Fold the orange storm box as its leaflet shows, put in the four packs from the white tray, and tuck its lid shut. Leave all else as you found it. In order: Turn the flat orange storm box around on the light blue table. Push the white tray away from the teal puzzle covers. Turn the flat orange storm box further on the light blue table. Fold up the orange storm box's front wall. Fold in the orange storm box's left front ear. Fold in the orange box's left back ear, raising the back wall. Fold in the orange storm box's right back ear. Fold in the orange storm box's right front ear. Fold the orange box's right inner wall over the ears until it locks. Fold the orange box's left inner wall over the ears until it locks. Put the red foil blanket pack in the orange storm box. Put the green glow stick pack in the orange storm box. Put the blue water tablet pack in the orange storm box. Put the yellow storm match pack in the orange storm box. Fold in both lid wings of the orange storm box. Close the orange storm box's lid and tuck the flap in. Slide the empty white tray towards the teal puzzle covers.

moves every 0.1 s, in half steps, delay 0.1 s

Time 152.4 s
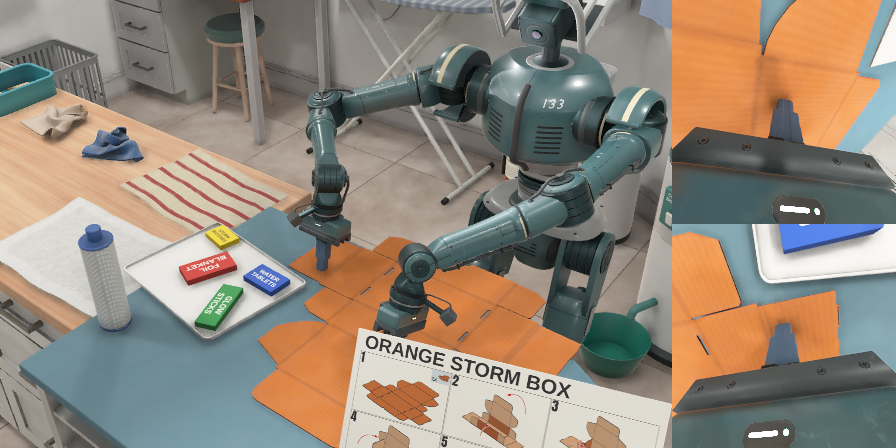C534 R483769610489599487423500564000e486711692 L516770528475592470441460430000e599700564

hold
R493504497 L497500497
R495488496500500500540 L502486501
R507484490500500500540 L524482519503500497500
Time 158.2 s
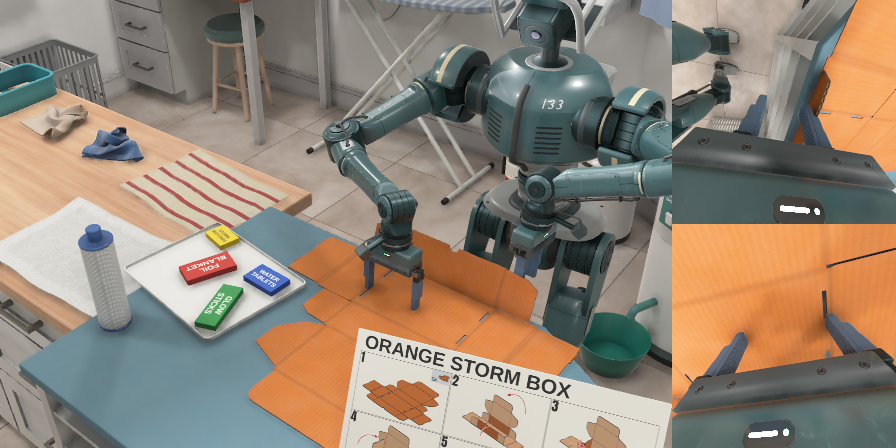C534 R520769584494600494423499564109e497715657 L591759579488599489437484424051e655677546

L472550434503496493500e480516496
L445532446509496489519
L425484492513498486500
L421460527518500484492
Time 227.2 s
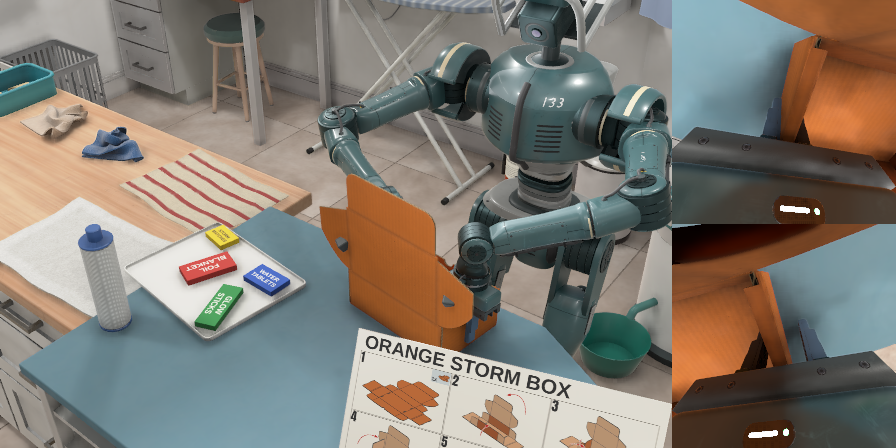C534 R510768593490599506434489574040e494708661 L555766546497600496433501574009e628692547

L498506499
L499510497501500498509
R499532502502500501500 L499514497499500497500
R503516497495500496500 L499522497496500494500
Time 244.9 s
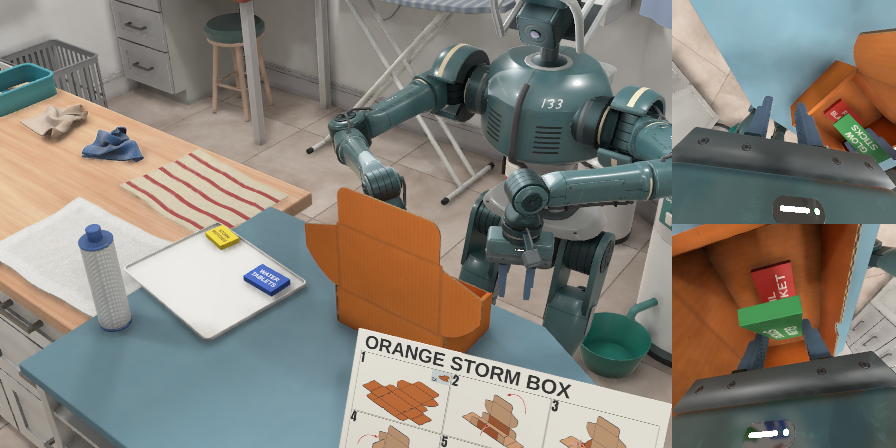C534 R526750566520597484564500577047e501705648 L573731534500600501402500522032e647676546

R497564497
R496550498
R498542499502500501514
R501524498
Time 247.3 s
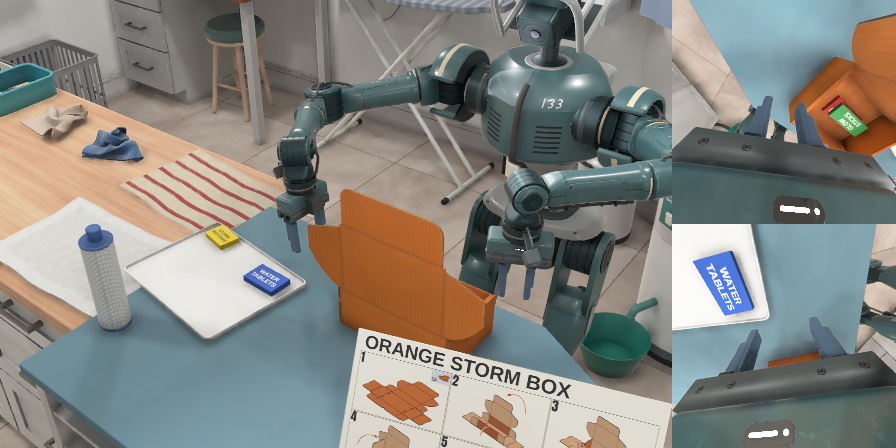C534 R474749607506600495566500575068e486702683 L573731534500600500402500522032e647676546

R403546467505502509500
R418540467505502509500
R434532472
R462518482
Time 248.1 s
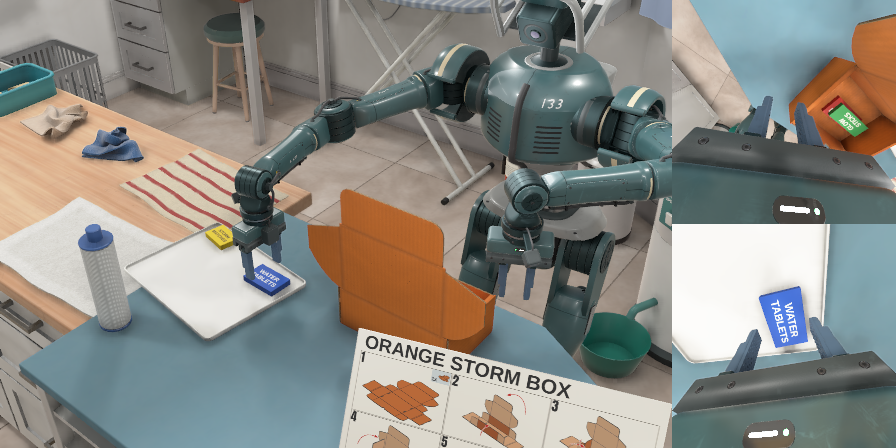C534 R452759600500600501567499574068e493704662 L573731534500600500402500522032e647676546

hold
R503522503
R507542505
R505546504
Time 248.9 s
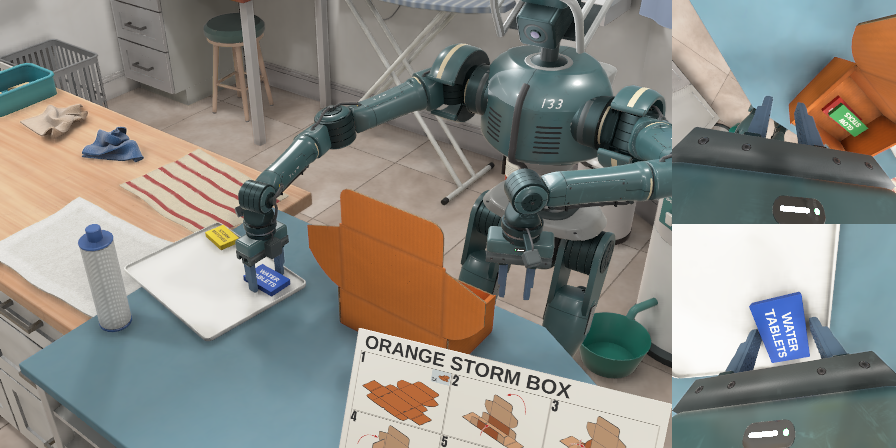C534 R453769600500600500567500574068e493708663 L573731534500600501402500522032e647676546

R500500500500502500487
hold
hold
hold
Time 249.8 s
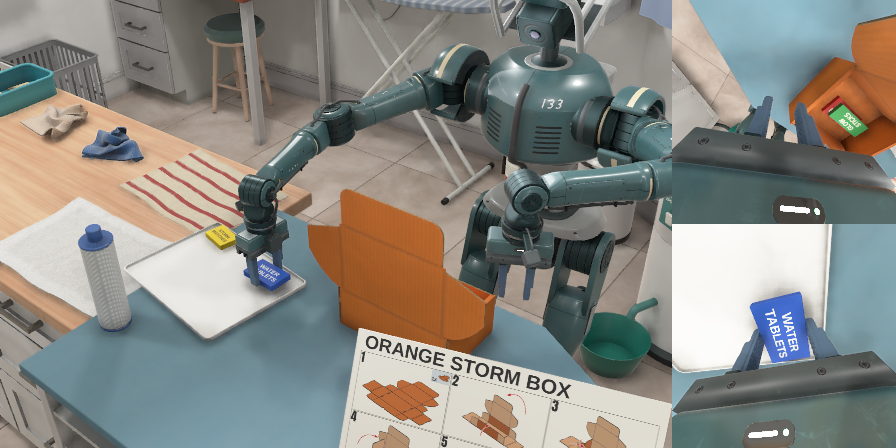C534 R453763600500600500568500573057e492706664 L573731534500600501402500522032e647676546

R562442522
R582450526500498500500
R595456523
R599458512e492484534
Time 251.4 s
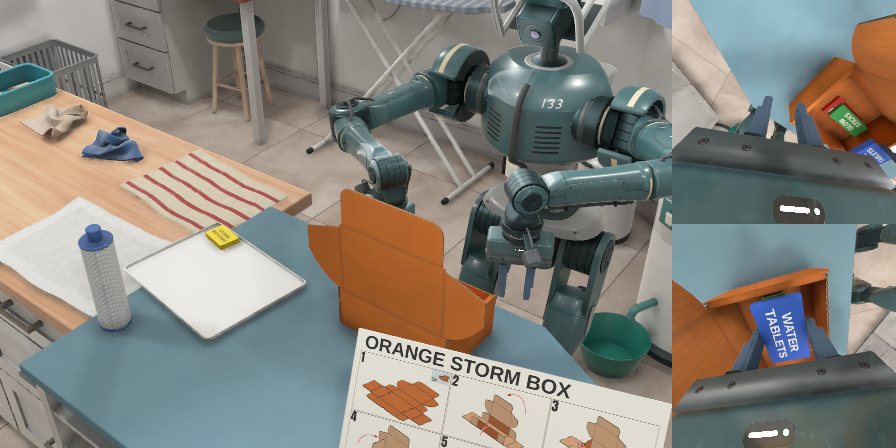C534 R520743573500600500564500576057e503698645 L573731534500600500402500522032e647676546

R532506466
hold
R500500500
R499500502
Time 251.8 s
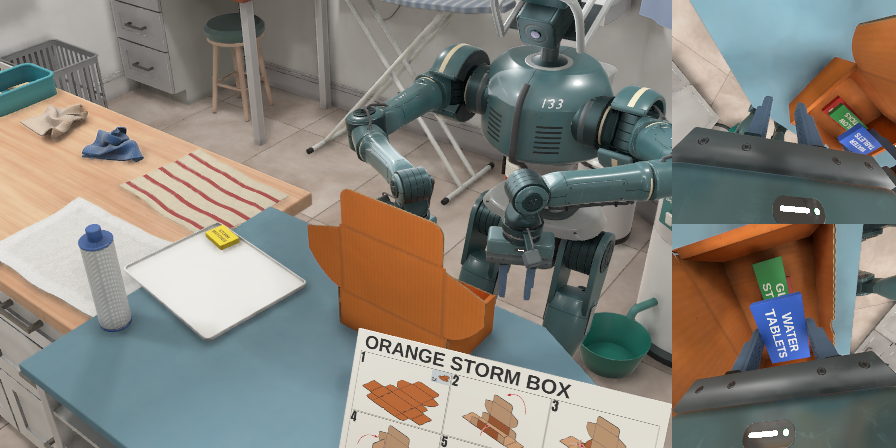C534 R528744565500600500564500577057e510697638 L573731534500600500402500522032e647676546

R500504500
R496530498
R495556496
R495568496
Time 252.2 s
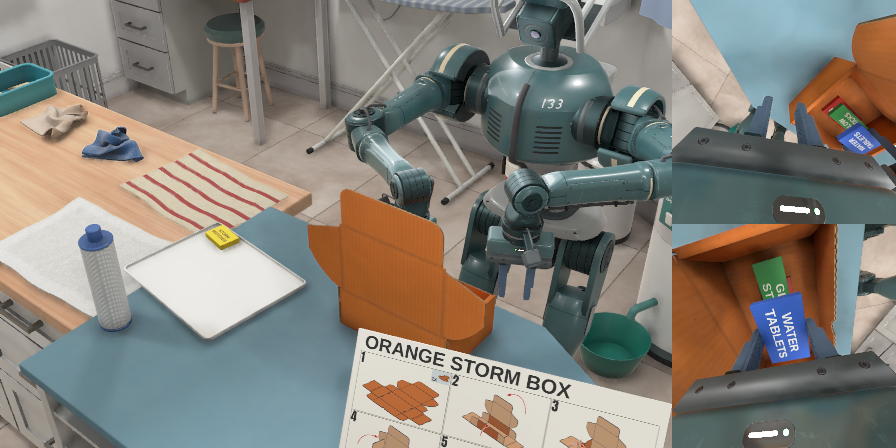C534 R528746565500600500564500577057e510699638 L573731534500600500402500522032e647676546

R496564494
R495550496
R499536497500500500515
R498520499
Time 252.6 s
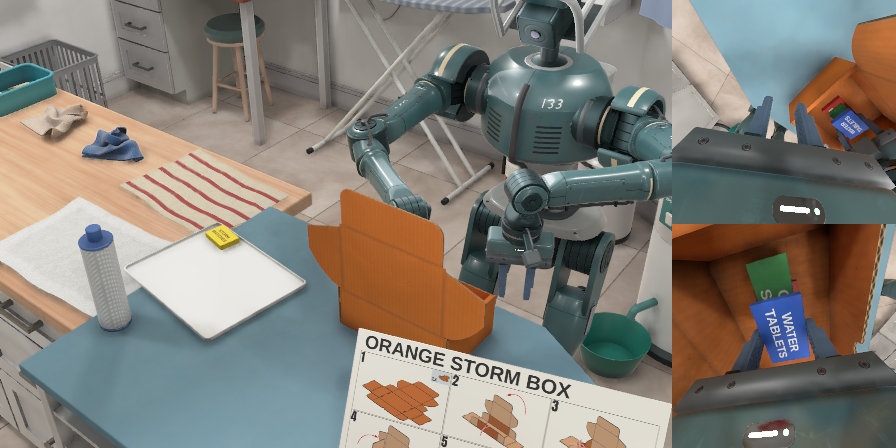C534 R527759564500600500564500577057e511705638 L573731534500600501402500522032e647676546

hold
hold
R500494500
R501462503
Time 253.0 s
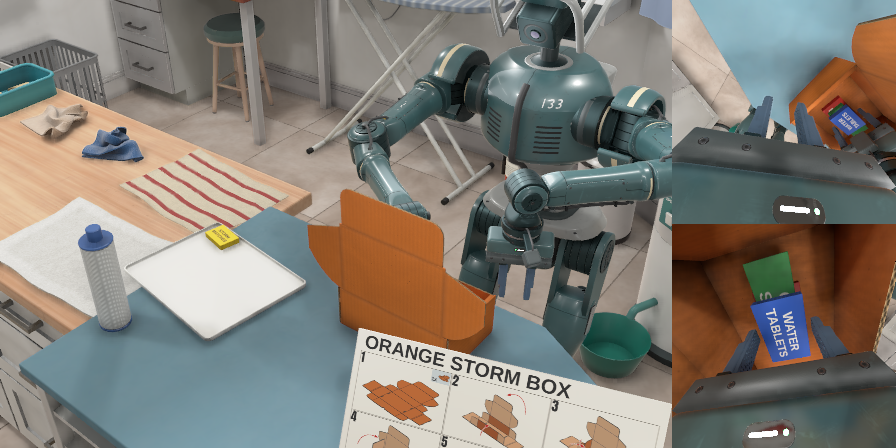C534 R527762564500600500564500577072e511706638 L573731534500600500402500522032e647676546

R501426507
R496412514
R491422520500498500511
R470448535499488502500
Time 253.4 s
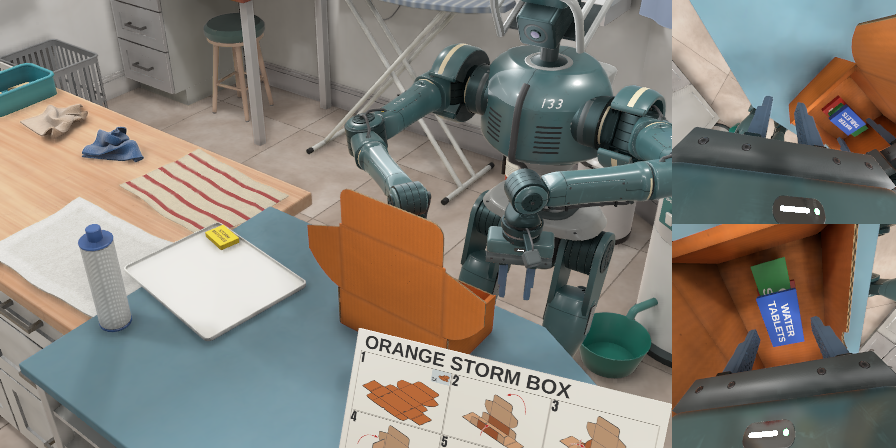C534 R527749566500600500564500577072e509700639 L573731534500600501402500522032e647676546

R450472551500478504500
R432490567501472507500
R423498574501468507500
R420502577499468508500
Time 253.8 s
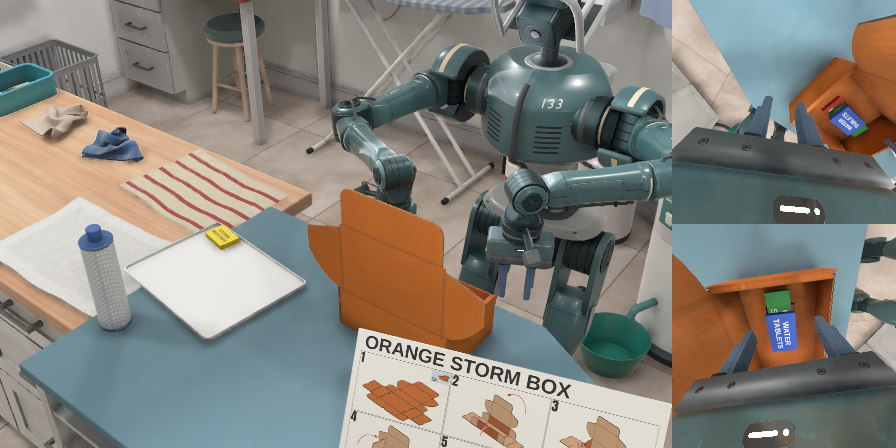C534 R517742576497600500553502585083e501697648 L573731534500600501402500522032e647676546

R420504575499468508500
R420504577501468507500
R418504576503470508500
R415506572501470509500
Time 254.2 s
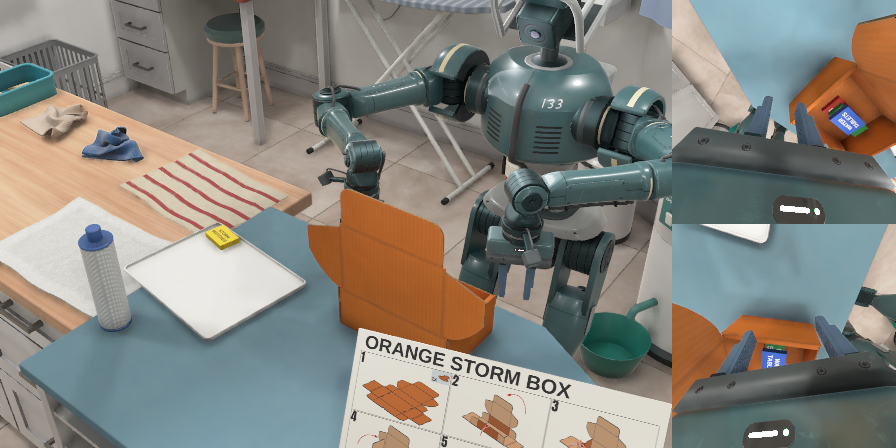C534 R501742592492600498531505595083e490697666 L573731534500600501402500522032e647676546

R416508571501468509500
R416510571501468507500
R415510568501470507500
R414510570501470509500
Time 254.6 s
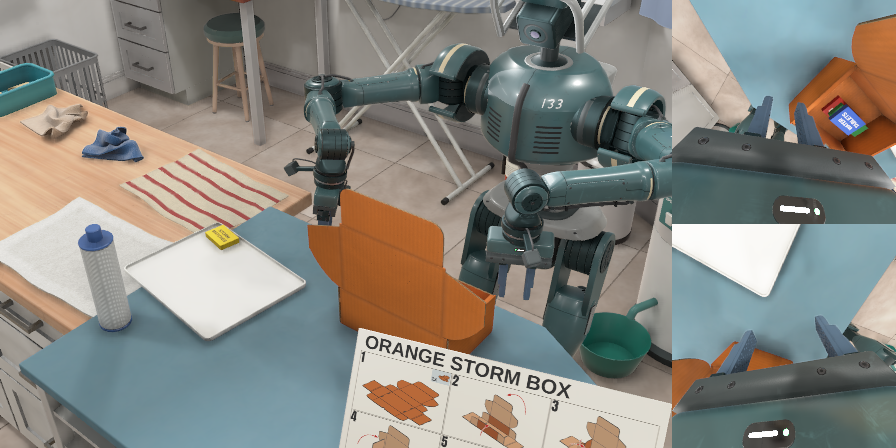C534 R483744607486599496509505599083e486697684 L573731534500600501402500522032e647676546

R414508570501468509500
R414510565501468509500
R412514563501468509500
R409520557501468509500
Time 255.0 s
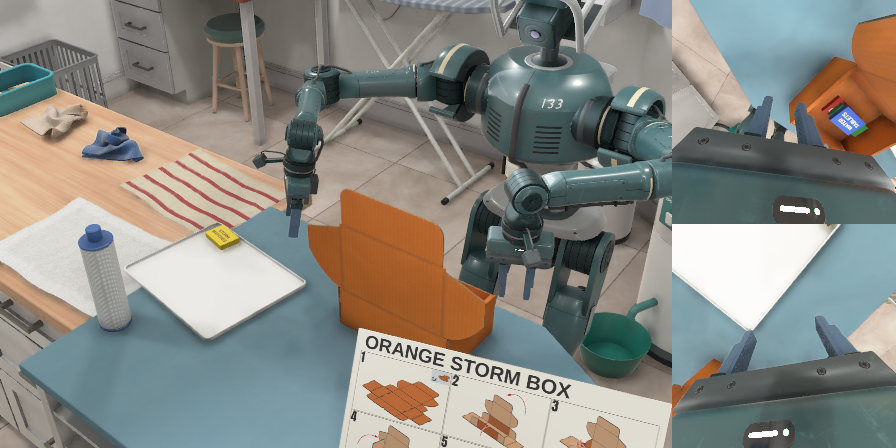C534 R465746622482598492486505599083e485698700 L573731534500600501402500522032e647676546

R406524551501468509500
R405528544501468509500
R405532540501470507500
R404532537501470507500
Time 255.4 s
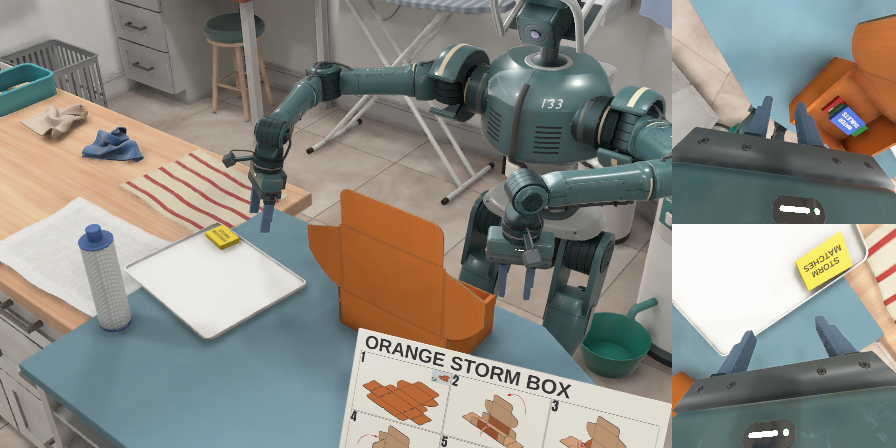C534 R445751633479597488463503593083e486700708 L573731534500600500402500522032e647676546

R405532534501470509500
R420528529499474508500
R439522522499480506500
R467512512500488504500
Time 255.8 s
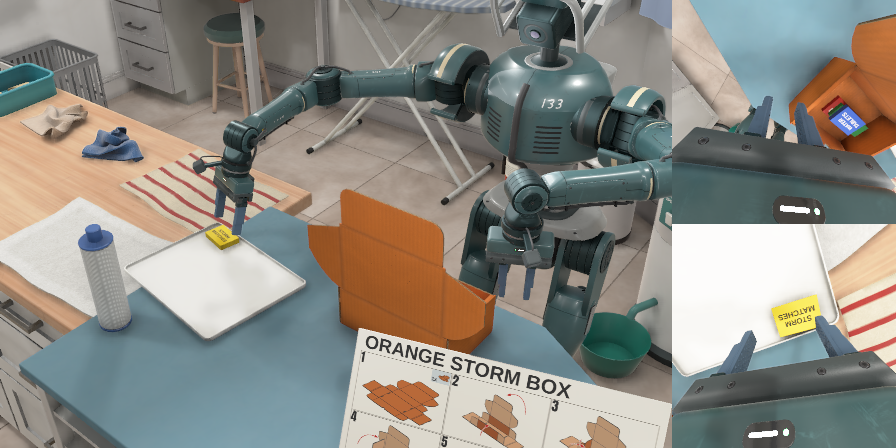C534 R426758640477596484445501583083e486702707 L573731534500600500402500522032e647676546

hold
R498500499
R500500500500500500500
hold
R502502501
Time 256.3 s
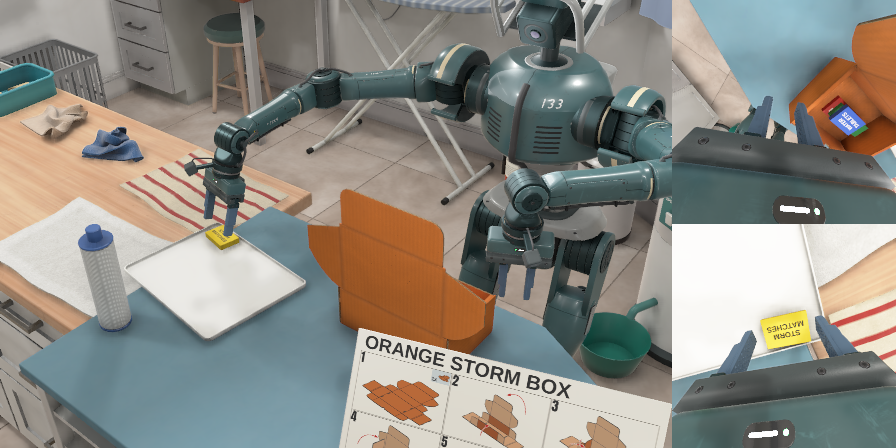C534 R422759642476596482440500580083e486703706 L573731534500600500402500522032e647676546

R504520502
R507540505
R507544505
R502536501
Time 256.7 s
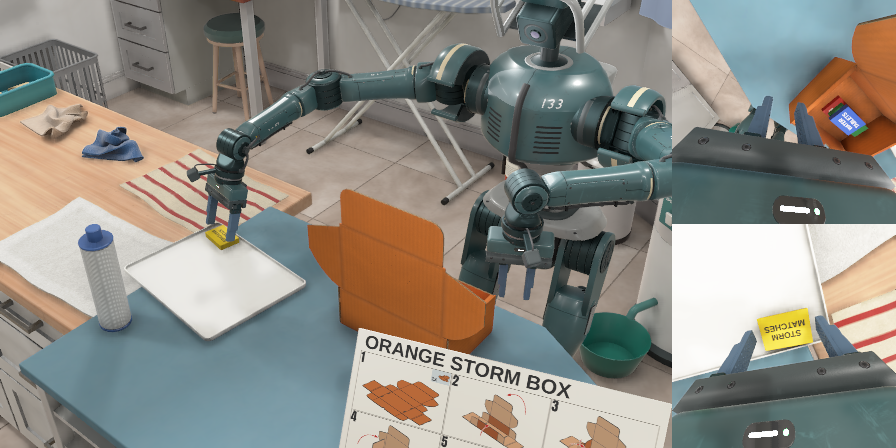C534 R423764642477596482440500580083e486704706 L573731534500600501402500522032e647676546

R501520498
hold
hold
R499500502500502500487
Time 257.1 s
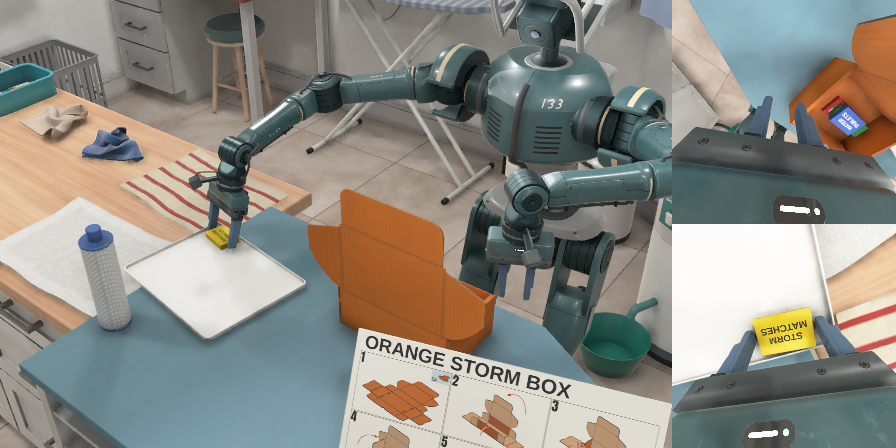C534 R423768642477596482440500580083e486706706 L573731534500600501402500522032e647676546

hold
R500500500500500500500
hold
R500494500
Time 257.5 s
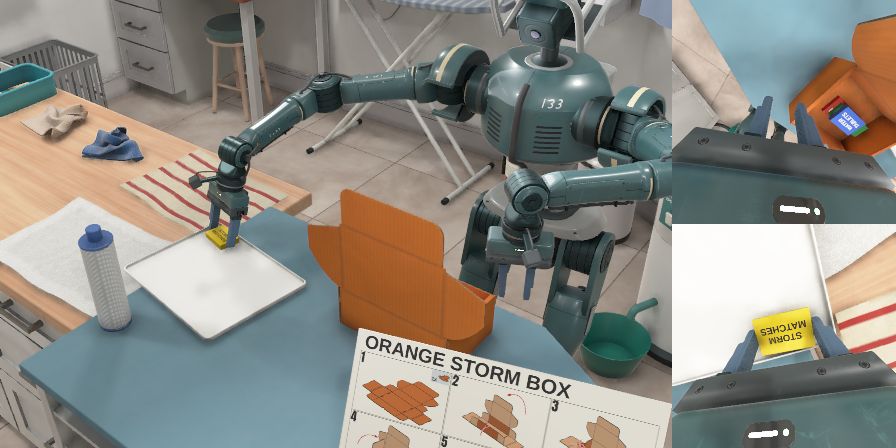C534 R423768642476596483440500580073e486706706 L573731534500600501402500522032e647676546

R501472498
R506448496e498478506
R523438488500508500500e500474511
R544442479500516500500e502476516
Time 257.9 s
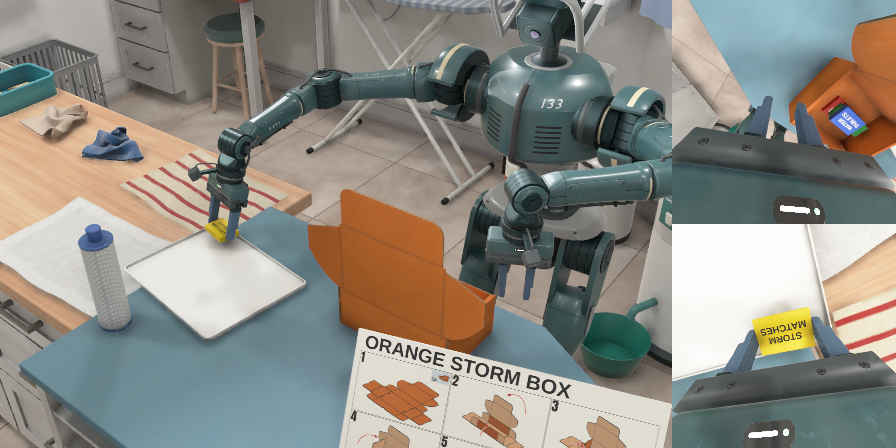C534 R424761642476596483441500581073e486704707 L573731534500600501402500522032e647676546

R569456466500522500500
R585468458501528498500
R594472453501532498500
R597472450500532500500
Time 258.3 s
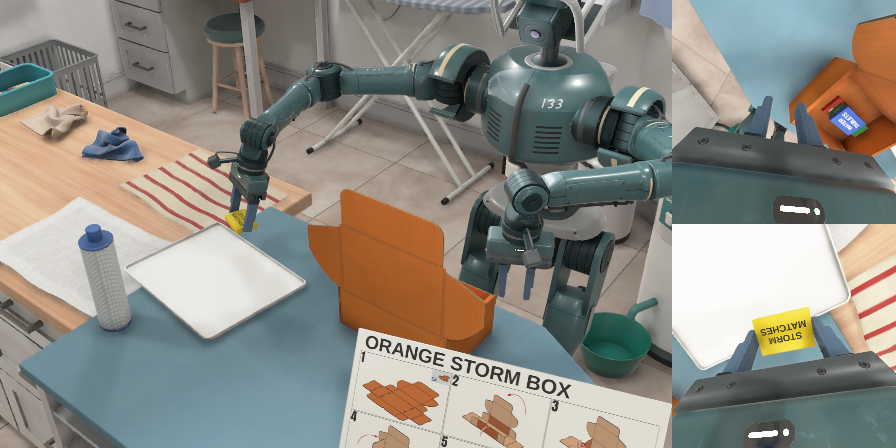C534 R439752634474596487456500590073e486700709 L573731534500600501402500522032e647676546

R597472452500532500500
R597474452499532497500
R594476449499532497500
R593480444501532498500
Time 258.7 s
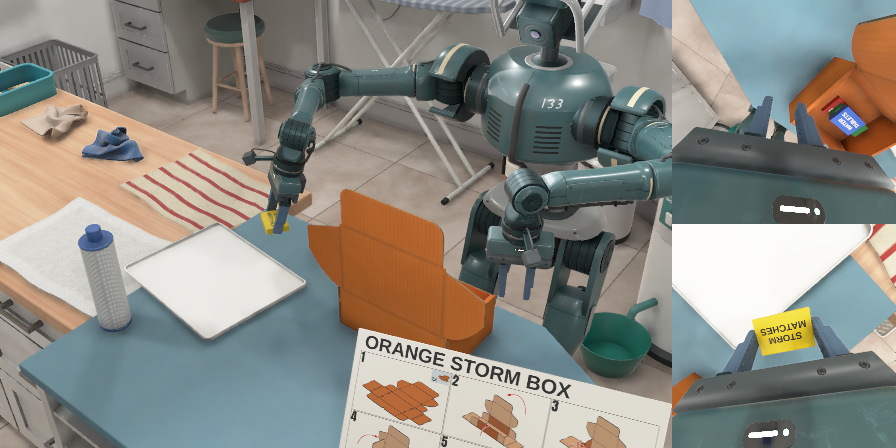C534 R459746624471596493478500598073e486699703 L573731534500600500402500522032e647676546

R592484437501534498500e499490421
R589490434501534498500
R588492431500532500500
R589494429500532500500
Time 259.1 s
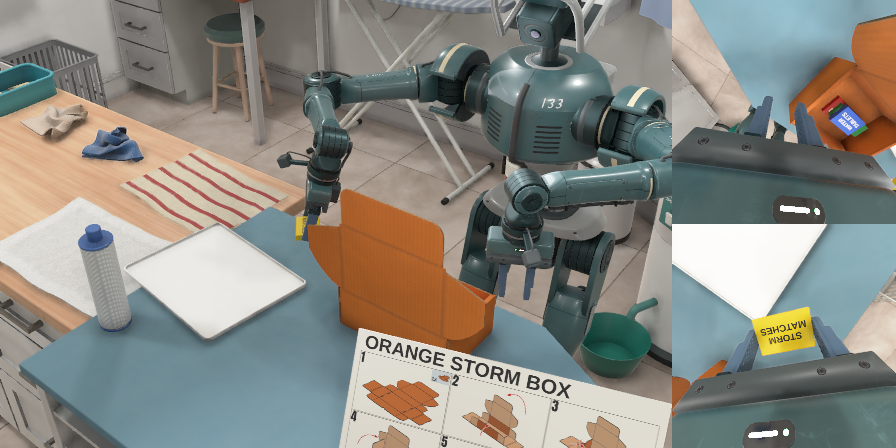C534 R478743611471596501502500600073e485697687 L573731534500600500402500522032e647676546

R587492428498532499500
R587494428499532497500e533478403 Le500500500
R586494430501532498500e540460406
R587492428500532500500e549460406
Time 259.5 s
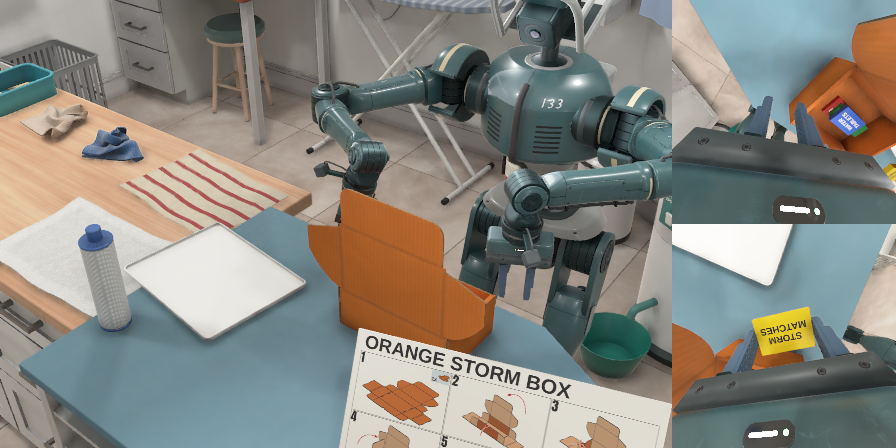C534 R496742596472596507525500597073e490695667 L573731534500600500402500522032e647676546

R585496428500532500500e557474407
R584500425500532500500e568476407
R580508425500532500500
R576510424498532499500
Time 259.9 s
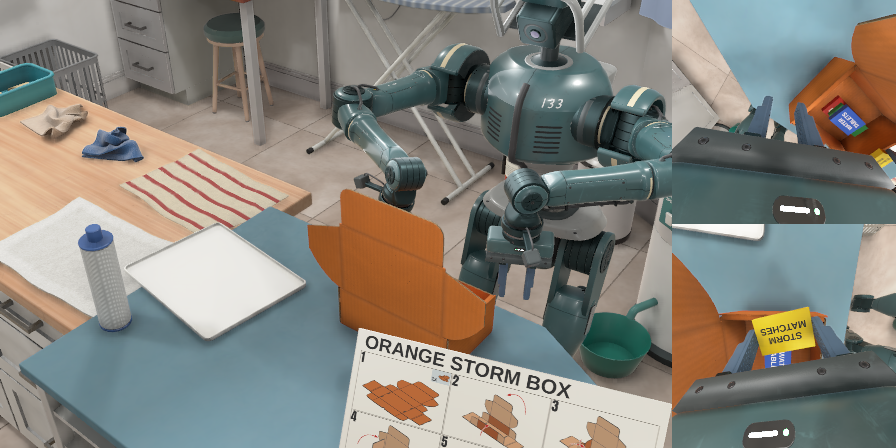C534 R514741580474596514547500588073e503689646 L573731534500600500402500522032e647676546

R569512429498528499500
R557510442500522500500
R534506467500514500500
hold
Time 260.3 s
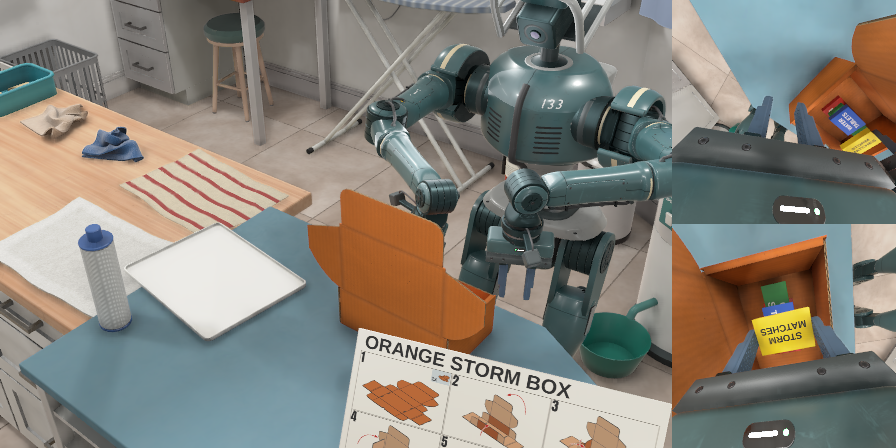C534 R527743567477596519563500578073e520690630 L573731534500600500402500522032e647676546

R498502499
hold
R499504497
R497522497
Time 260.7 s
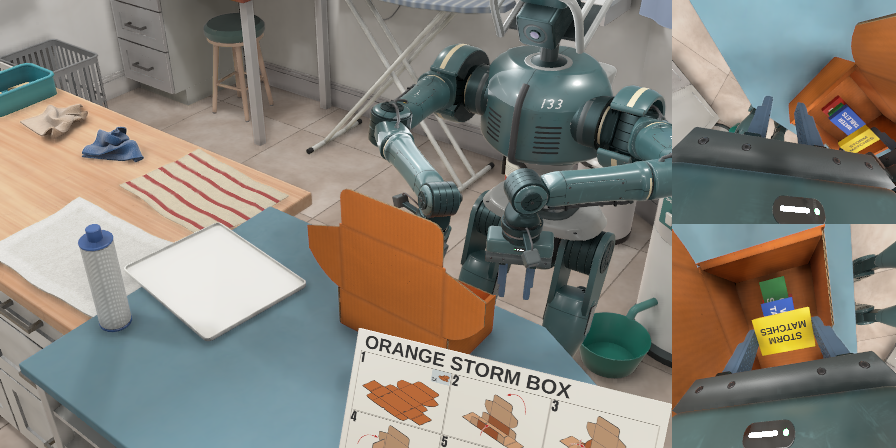C534 R528744566478596519564500577073e522691629 L573731534500600500403500522032e647676546

R493542495
R493552495
R493548495 L500500500500498500500
R495538496 L496492498501484503500
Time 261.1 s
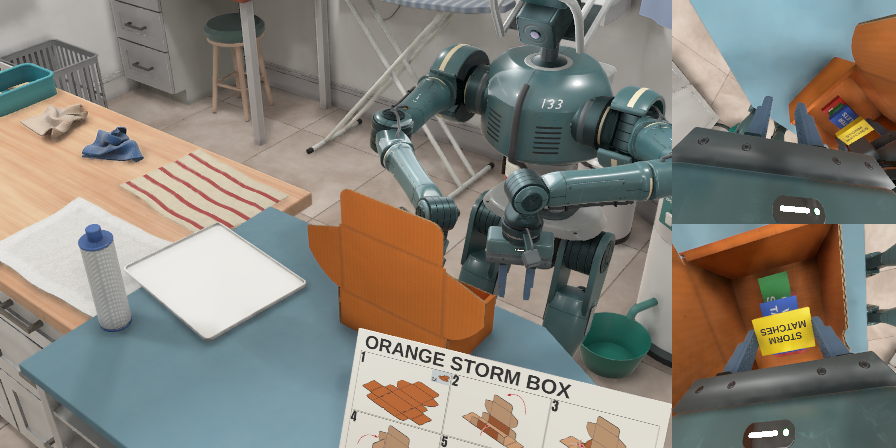C534 R527752565478596519564500577073e523694628 L573731534500600501402500522032e647676546

R497528497500500500515 L491482496505470504500
R499514497 L489476495508464506500
R499500502 L489478495508464508500
R497468512498500499500 L489478495508462508500
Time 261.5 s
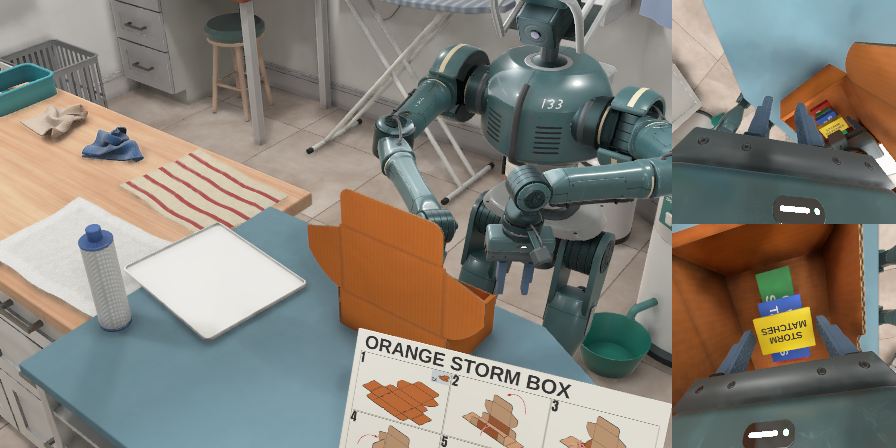C534 R526757565478596519564500577088e524698627 L571728533496600504400496501032e647676547

R492438525494500498460 L489478495508462508500
R477424538489500491460 L488478497507464505500
R463426547483498484460 L488478497507464505500
R452428551477498482460 L489478495508464508500
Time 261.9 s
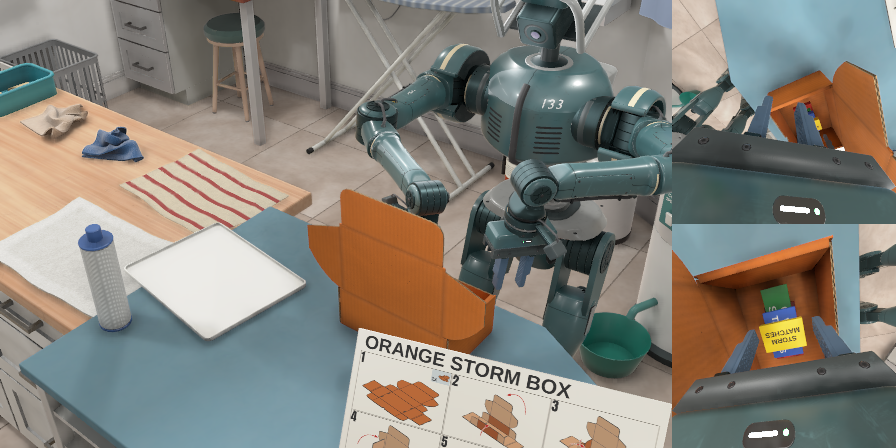C534 R523745571482597513564502577071e515692634 L569723532490599507404492474032e647675547

R448428552476500481464 L490478493508462508500
R441426547478500480500 L490478493508462508500
R436428538478498480500 L488480493506464507500e503486503
R429428529477498482500 L489484491507464505500
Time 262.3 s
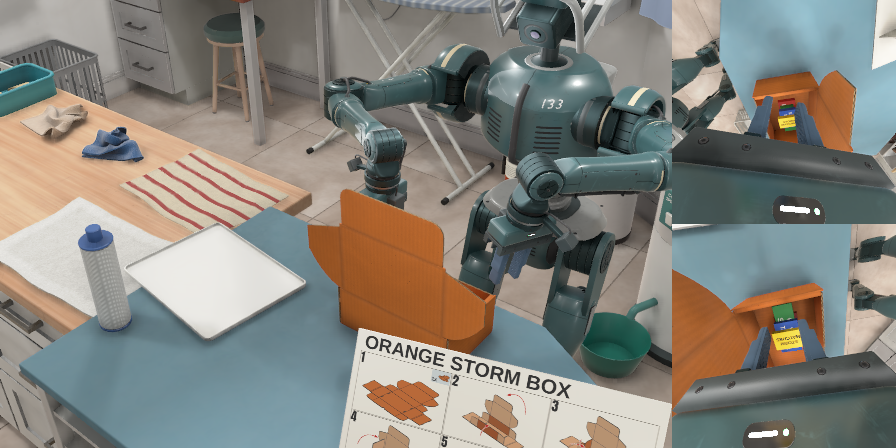C534 R512730581496600496563506577035e498687653 L567719531483598509415490448032e648674547

R427430523477498482500 L489484491507464505500
R426436510478498480500 L485484489508464508500
R424442494481498483500 L480480481506468507500
R429458468489500491500 L463476460503480503500
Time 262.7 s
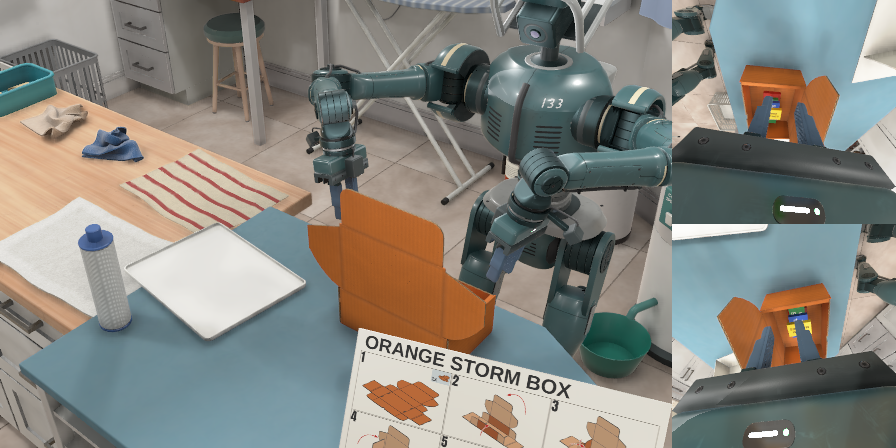C534 R496715585510597479563510577030e491685667 L564715529476597508432489427032e648672548

R433472448 L445474440
R446484442 L445480440
R461492453 L459490452
R480494474 L479494474
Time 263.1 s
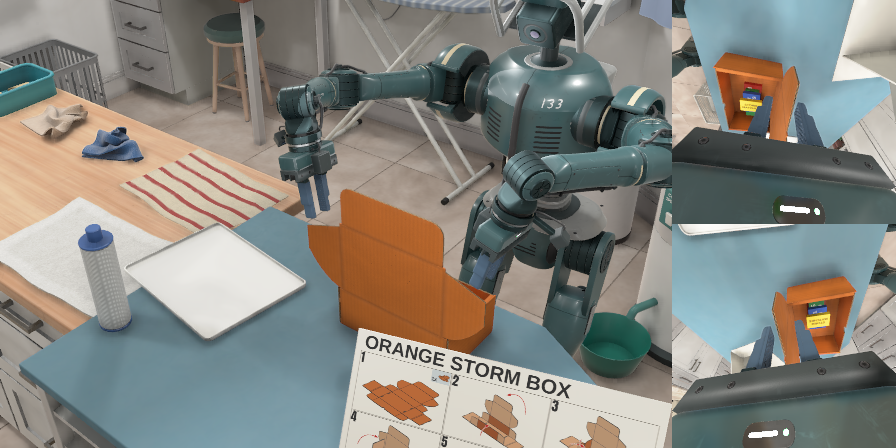C534 R483709575513596476564510576030e496682658 L554711518475597508437490423032e634671550

R493498491
hold
hold
R500524500503500499486 L500522496503500499484
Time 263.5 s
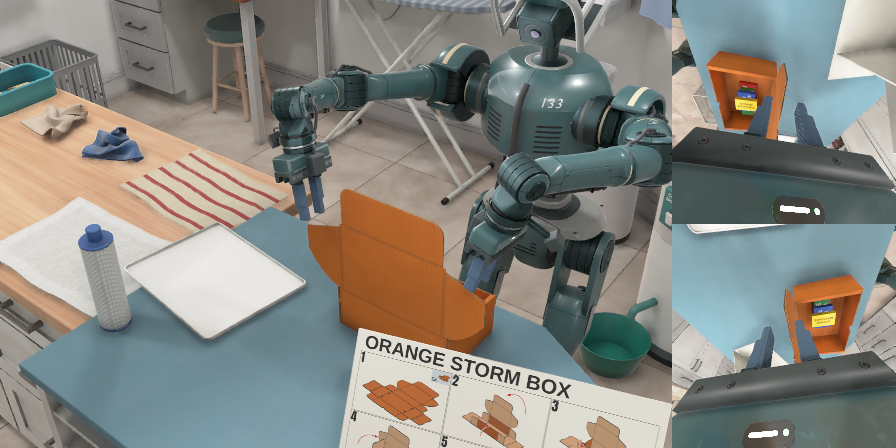C534 R482709573512596476564511576030e499680652 L552710516475597507436489424032e628672551

R499546502503500497500 L501542494
R500554504503500497500 L499552497503500497500
R502546505503500497484 L502546501503498497478
R507528509503506497500 L507530509505494498500
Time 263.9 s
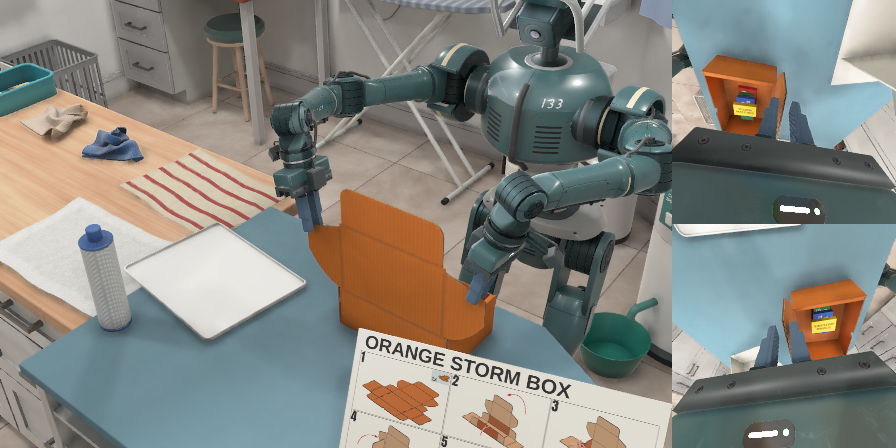C534 R482717573514597478564508577012e498684653 L552718515476597509436492423012e628675550

R511510511503514497500 L511510511505488498500
R512504512504524495500 L512506514505476498500
R514504513504534495500 L511506515505466498500
R517504512502540496500 L512506518503460499500e537488494
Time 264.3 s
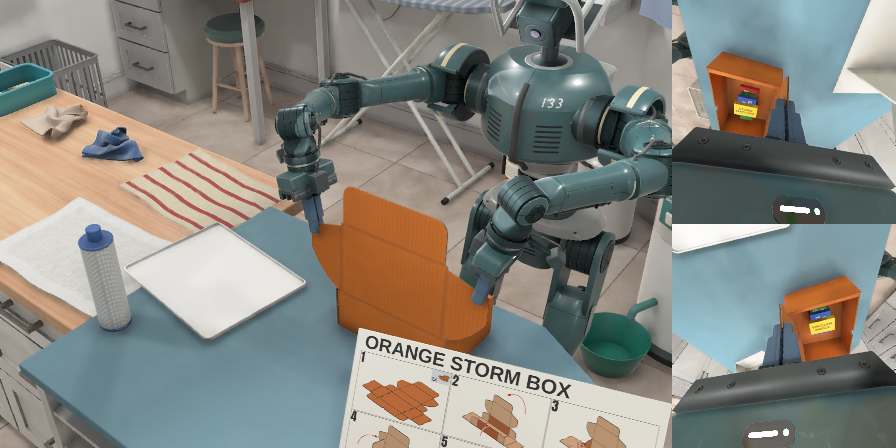C534 R484719576514597479573505568002e496686656 L554720518476597509447495416002e631676549

R519502512501540498500 L509506519503460499500e538486499
R518502510501540498500 L508506521503460499500e530484500
R518502508502542496500 L507506520503458499500
R519502506502542496500 L504506521503458499500
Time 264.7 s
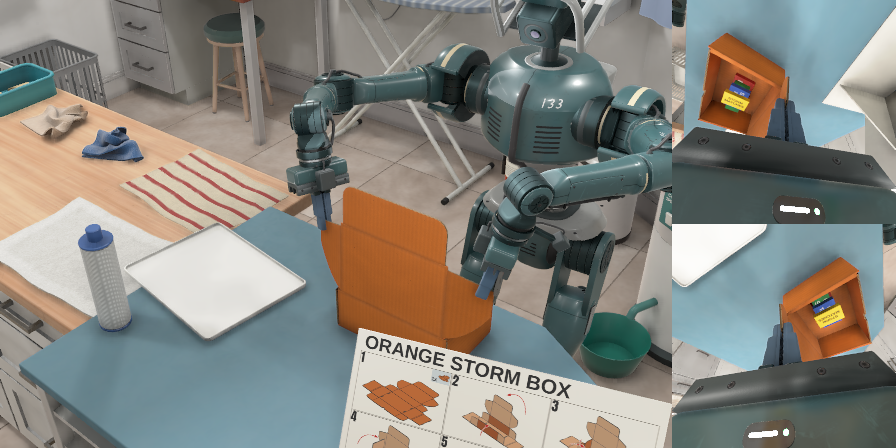C534 R488720578508596475590504544002e492687663 L556720522474596503473496404002e639673548

R521502507501540498500 L504506521503460499500
R520502504501540498500 L501506522503460499500
R521502502502542496500 L501506522503458499500
R521502502502542496500 L500506522503458499500
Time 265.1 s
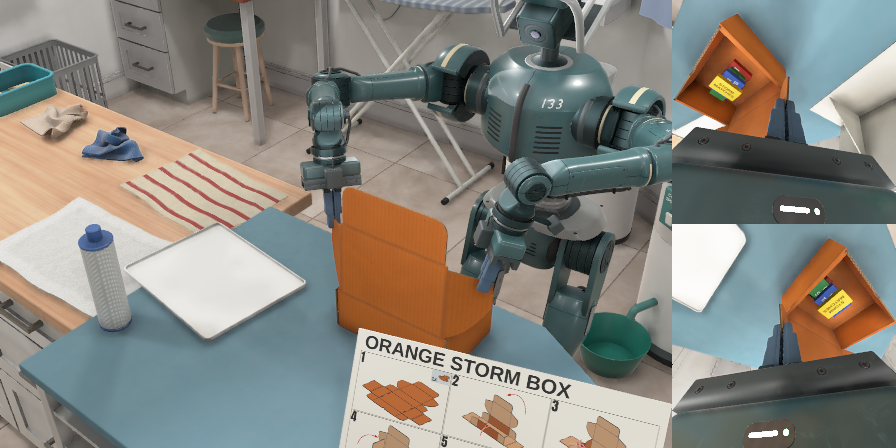C534 R492720580501596472599504516002e491687667 L557720526473596496502497400002e643670549

R522502500502540496500 L498506521503460499500
R520500500502540496500 L496506520503460499500
R520500498502542496500 L493506521503458499500
R519500495501542498500 L493506521502458501500
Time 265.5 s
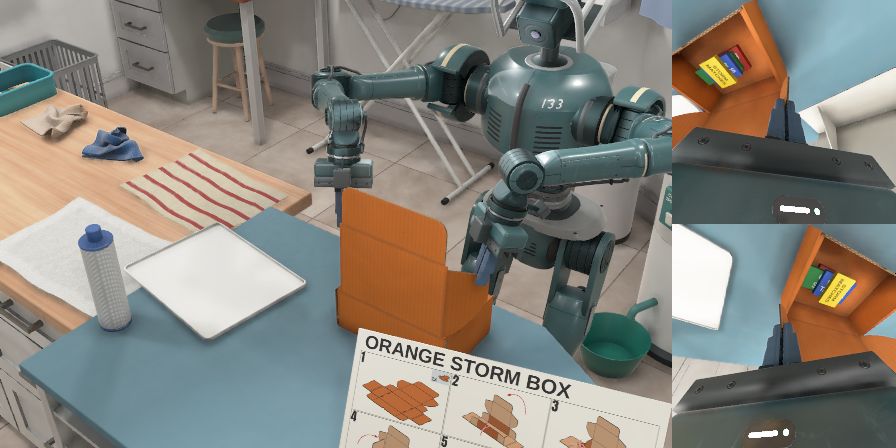C534 R497720580494596472599502487002e491686667 L556720531474596490531498405002e644667550

R519502495501542498500 L491506520502458501500
R518500494502542496500 L490506518503460499500e480480511
R518500493502542496500 L488506517503458499500e477480512
R520502493499542497500 L490508519501458503500e482480512
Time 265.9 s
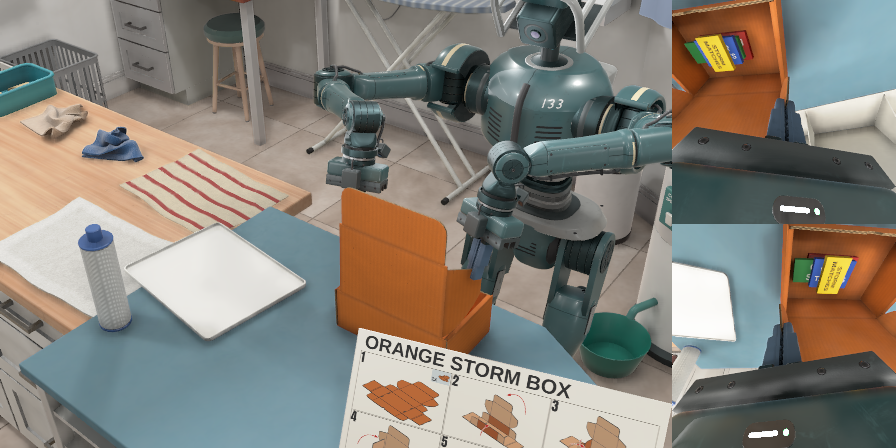C534 R501720578487596474591501459002e492685664 L554720535477596483557499418002e641664552

R521506496496542500500 L491512520498458506500
R520508498492540503500 L493514521494460508500
R522510500490538504500 L495516522493462512500
R521512502484536506500 L499520523489464515500
